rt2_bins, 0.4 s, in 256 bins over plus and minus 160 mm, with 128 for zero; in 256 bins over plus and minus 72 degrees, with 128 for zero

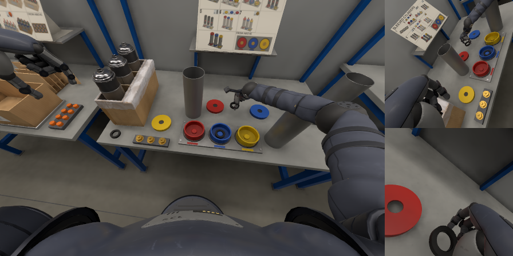R 707 -269 772, 1 0 -100, 99 -17 1, 33, tips 15 13 124, 15 79 125, 6 44 68, -10 40 61, -21 40 55. L 381 331 1153, 0 0 -100, -71 71 0, 38, tips 15 -10 125, 15 -83 126, 6 -44 74, -10 -40 66, -22 -39 60. Base. Head 0 55. Camera 123 1 1347, 57 0 -82, 0 -100 0

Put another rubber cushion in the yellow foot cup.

0 60 117 146 128 128 126 209 128 128 128 128 128 128 128 128 125 128 129 127 127 129 126 128 128 128 128 128 128 155 128 128 128 128 128 128 128 128 128 128 128 128 128 128 128 128 128 128 128 128
